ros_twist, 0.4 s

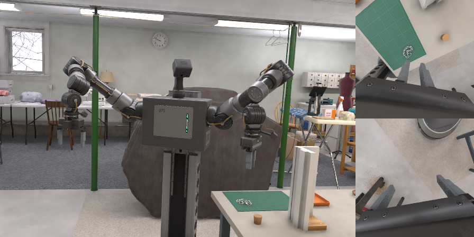R 435 -414 193, 0 0 -100, 0 100 0, 110. L 425 420 181, 0 1 -100, 95 -31 0, 26. Camera 1744 443 534, -96 -25 -13, -26 97 4

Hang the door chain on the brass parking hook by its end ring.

right_twist: {linear: {x: 0.000, y: 0.000, z: 0.000}, angular: {x: 0.00, y: 0.00, z: 0.00}}
right_gripper: {position: 0.110}
left_twist: {linear: {x: -0.032, y: -0.025, z: -0.099}, angular: {x: -0.01, y: 0.01, z: -1.89}}
left_gripper: {position: 0.026}
